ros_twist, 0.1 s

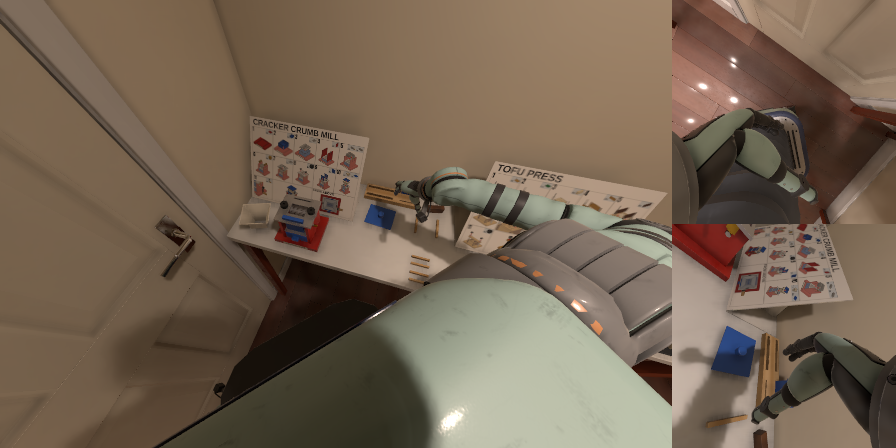R 332 -444 1007, 4 -25 -97, 99 14 0, 80, tips 13 -7 104, 18 86 105, 3 85 105. L 160 204 618, 53 -68 -51, 27 -43 86, 81, tips 13 10 103, 18 -89 104, 3 -90 105. Base. Head -29 57. Camera 51 -35 1562, 47 -26 -84, -48 -88 0

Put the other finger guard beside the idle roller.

right_twist: {linear: {x: 0.086, y: -0.115, z: -0.057}, angular: {x: -0.15, y: -0.02, z: 0.57}}
right_gripper: {position: 0.080}
right_thumb: {thumb_x: 0.000, thumb_y: 0.000, thumb_z: 0.000}
right_index: {index_x: 0.000, index_y: 0.000, index_z: 0.000}
right_middle: {middle_x: 0.000, middle_y: 0.000, middle_z: 0.000}
left_twist: {linear: {x: 0.000, y: 0.000, z: 0.000}, angular: {x: 0.00, y: 0.00, z: 0.00}}
left_gripper: {position: 0.081}
left_thumb: {thumb_x: 0.000, thumb_y: 0.000, thumb_z: 0.000}
left_index: {index_x: 0.000, index_y: 0.000, index_z: 0.000}
left_middle: {middle_x: 0.000, middle_y: 0.000, middle_z: 0.000}
cmd_vel: {linear: {x: 0.000, y: 0.000}, angular: {z: 0.00}}
head: {pan: 0.00, tilt: 0.00}
